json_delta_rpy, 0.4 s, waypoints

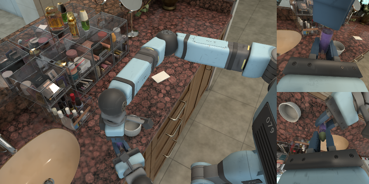R 600 -40 212, 1 0 -100, -9 100 0, 19. L 602 -44 139, 55 -83 0, -83 -55 0, 22. Camera 487 326 842, 7 -66 -74, -100 -9 -2

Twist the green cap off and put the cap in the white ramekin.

{"right": {"position": {"x": 0.2, "y": -0.4, "z": 0.9}, "rotation": {"roll": -0.3, "pitch": 0.3, "yaw": 49.2}, "grip": 0.00}, "left": {"position": {"x": -0.4, "y": 0.0, "z": 0.2}, "rotation": {"roll": 0.3, "pitch": 0.1, "yaw": -7.0}, "grip": 0.00}}
